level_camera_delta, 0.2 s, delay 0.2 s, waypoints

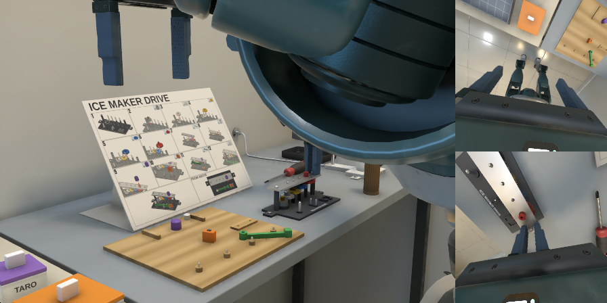R 212 304 1186, 0 100 0, -55 0 83, 15. L -90 27 564, 0 100 0, 51 0 86, 110. Base. Camera 1226, 0 21 98, 100 1 0

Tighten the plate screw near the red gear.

R501499500500442500500 L500500500 B500500500
